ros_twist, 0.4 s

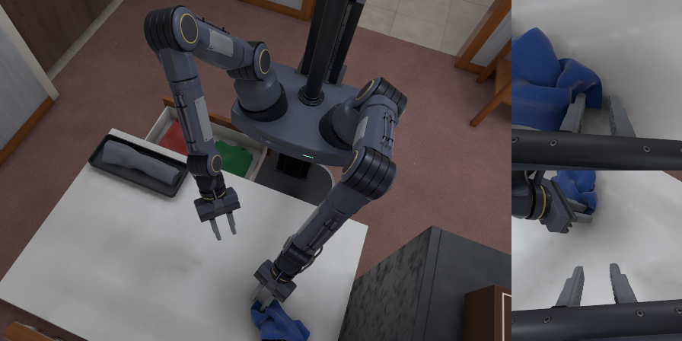R 519 -83 960, 42 41 -81, 70 -72 0, 34. L 634 68 817, 60 -24 -76, -37 -93 0, 29. Base. Camera 809 70 1940, -45 -13 -88, -36 93 5

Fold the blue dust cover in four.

right_twist: {linear: {x: 0.000, y: 0.000, z: 0.000}, angular: {x: 0.00, y: 0.00, z: 0.00}}
right_gripper: {position: 0.034}
left_twist: {linear: {x: 0.003, y: 0.006, z: 0.000}, angular: {x: 0.00, y: 0.00, z: 0.00}}
left_gripper: {position: 0.021}
cmd_vel: {linear: {x: 0.000, y: 0.000}, angular: {z: 0.000}}
